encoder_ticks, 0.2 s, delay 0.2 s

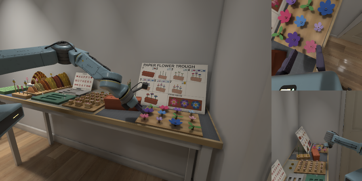R joints -32 77 -68 95 -42 -52 -62, 744 -79 847, 69 -13 -71, -18 -98 0, 56. Torso joints 508. Camera 538 -556 1084, 33 91 -26, 94 -34 2
1683,2920,1272,3125,1575,1459,1347,56,508

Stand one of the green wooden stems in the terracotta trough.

1695,2937,1279,3098,1575,1473,1355,56,508
